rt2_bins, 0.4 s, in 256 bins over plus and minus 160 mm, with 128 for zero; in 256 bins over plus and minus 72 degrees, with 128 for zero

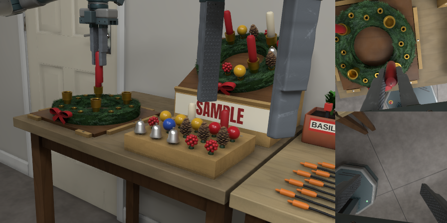R 456 -393 269, 0 0 -100, 0 -100 0, 128. L 476 437 207, 1 0 -100, 52 -85 1, 22. Base. Camera 244 -697 358, 38 89 -26, 92 -38 4

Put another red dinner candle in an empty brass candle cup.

0 128 128 128 128 128 128 0 79 181 121 128 128 128 254 128 128 128
